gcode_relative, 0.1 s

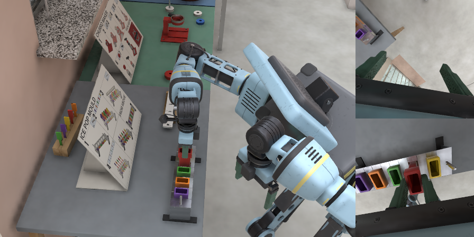R 386 -306 149, 0 -1 -100, -62 -79 1, 28. L 426 71 364, 0 0 -100, 0 100 0, 110. Base. Camera 1026 578 1316, -41 -61 -68, -84 55 2

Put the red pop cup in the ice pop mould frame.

T1 G91 G1 X0.0 Y-0.7 Z-12.1 A0.0 B0.0 C0.0 S19.9
